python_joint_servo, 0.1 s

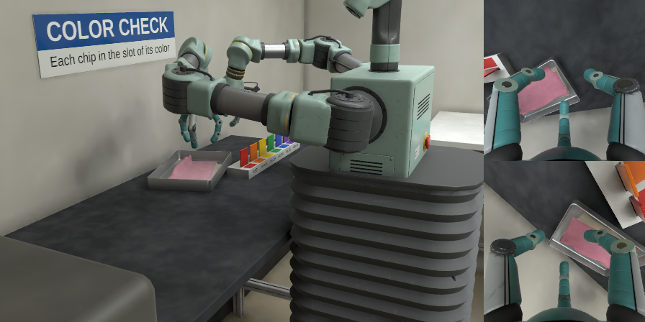R joints 107 44 -101 85 -120 93 85, 629 -303 169, 33 -3 -94, -29 95 -13, 69, tips 0 -43 147, 37 21 147, -37 21 147. L joints 97 8 -81 76 -130 126 132, 536 -3 169, 0 0 -100, -31 95 0, 69, tips 0 43 146, 37 -21 147, -37 -22 147. Torso joints 337. Base. Camera -247 1179 522, 46 -84 -28, -88 -47 -2
right.servo_j([1.869, 0.769, -1.764, 1.475, -2.090, 1.629, 1.479])
right.gripper.move(0.069)
right.move_thumb(0.000, -0.043, 0.147)
right.move_index(0.037, 0.021, 0.147)
right.move_middle(-0.037, 0.021, 0.147)
left.servo_j([1.700, 0.146, -1.420, 1.329, -2.274, 2.203, 2.308])
left.gripper.move(0.069)
left.move_thumb(0.000, 0.043, 0.146)
left.move_index(0.037, -0.021, 0.147)
left.move_middle(-0.037, -0.022, 0.147)
torso.move(0.337)
base.move(0.000, 0.000, 0.000)

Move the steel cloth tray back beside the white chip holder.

finish()
